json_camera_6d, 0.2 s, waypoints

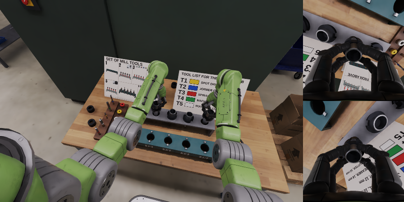R 322 65 810, 0 61 79, -57 -65 51, 14, tips 19 -15 145, 18 15 145, -18 16 146, -18 -16 145. L 28 18 849, 0 61 79, -99 9 -7, 14, tips 19 15 145, 18 -15 145, -18 -16 145, -18 17 146. Base. Camera 879, 0 -61 -79
{"right": {"position": [0.322, 0.065, 0.810], "rotation": [-0.823, 0.448, -0.348, -0.568, -0.650, 0.505], "gripper": 0.014, "thumb": [0.019, -0.015, 0.145], "index": [0.018, 0.015, 0.145], "middle": [-0.018, 0.016, 0.146], "ring": [-0.018, -0.016, 0.145]}, "left": {"position": [0.028, 0.018, 0.849], "rotation": [0.116, 0.785, -0.609, -0.993, 0.093, -0.069], "gripper": 0.014, "thumb": [0.019, 0.015, 0.145], "index": [0.018, -0.015, 0.145], "middle": [-0.018, -0.016, 0.145], "ring": [-0.018, 0.017, 0.146]}, "base": [0.000, 0.000, 0.000]}

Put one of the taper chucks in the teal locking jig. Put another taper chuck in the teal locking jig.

{"right": {"position": [0.317, 0.057, 0.763], "rotation": [-0.741, 0.527, -0.415, -0.671, -0.582, 0.459], "gripper": 0.000, "thumb": [0.019, 0.005, 0.136], "index": [0.018, -0.013, 0.130], "middle": [-0.018, -0.014, 0.130], "ring": [-0.018, 0.013, 0.130]}, "left": {"position": [0.021, 0.010, 0.801], "rotation": [0.062, 0.786, -0.615, -0.998, 0.050, -0.036], "gripper": 0.000, "thumb": [0.018, -0.001, 0.137], "index": [0.018, 0.012, 0.131], "middle": [-0.018, 0.012, 0.130], "ring": [-0.018, -0.013, 0.130]}, "base": [0.000, 0.000, 0.000]}
